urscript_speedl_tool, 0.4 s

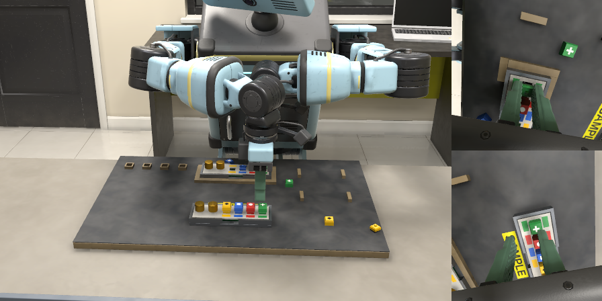R 65 565 993, 0 100 0, -7 0 -100, 30. L 85 588 1171, 0 100 0, -7 0 -100, 14. Base. Camera 644, -1 43 90, 100 1 0

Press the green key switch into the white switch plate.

speedl(in_tool([0.000, 0.000, 0.000, 0.00, 0.00, 0.00]), a=5) # right
rq_move(185) # right
speedl(in_tool([-0.002, -0.001, 0.043, 0.00, 0.00, 0.00]), a=5) # left
rq_move(235) # left
set_base([0.000, 0.000, 0.000])
